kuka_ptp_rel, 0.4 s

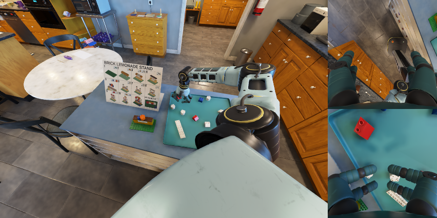R joints 54 80 -77 89 -95 68 -14, 415 -482 67, 0 1 -100, -92 -39 0, 18, tips 19 -17 109, 19 17 109, -19 17 109, -19 -17 109. L joints 2 135 27 87 139 -113 108, 355 353 565, 0 0 -100, 0 -100 0, 112, tips 19 66 131, 19 -66 131, -19 -66 131, -19 66 131. Torso joints 804. Base. Head -41 52. Camera 108 -50 647, 46 -40 -79, -66 -75 0

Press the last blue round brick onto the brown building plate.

R: PTP_REL {A1 2.35, A2 -9.92, A3 -0.66, A4 -26.69, A5 4.59, A6 0.39, A7 -30.80}
L: PTP_REL {A1 0.10, A2 -0.03, A3 0.00, A4 -0.02, A5 0.00, A6 -0.09, A7 -0.01}
